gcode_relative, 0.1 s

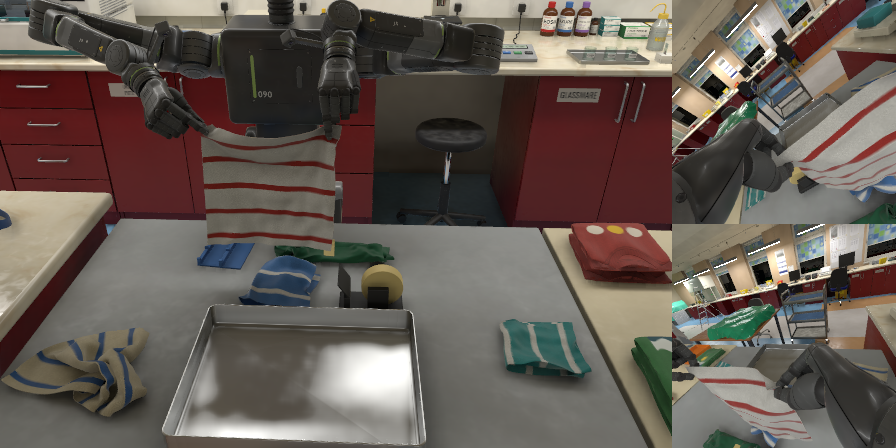R 468 -95 1127, 5 79 -62, 100 0 9, 0, tips 14 39 125, 17 51 126, 6 45 63, -10 43 56, -22 42 51. L 466 147 1123, 21 0 -98, -98 0 -21, 0, tips 16 -41 123, 17 -54 124, 7 -45 63, -10 -43 56, -22 -42 51. Base. Camera 1482 204 1520, -86 -4 -51, -4 100 0

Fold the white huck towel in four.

T1 G91 G1 X-0.6 Y0.2 Z0.2
T2 G91 G1 X-0.5 Y0.2 Z0.2
M100 (base) -8.7 10.8 0.0
